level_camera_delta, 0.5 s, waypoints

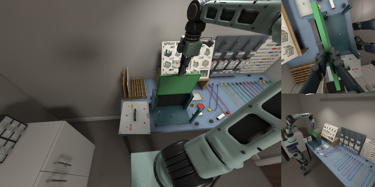R 232 357 473, 5 100 0, 8 -1 -100, 11. Base. Head -5 49. Camera 728, 0 75 66, 100 0 0

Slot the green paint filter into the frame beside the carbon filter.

R501512500500501500489 B500500500 E501499
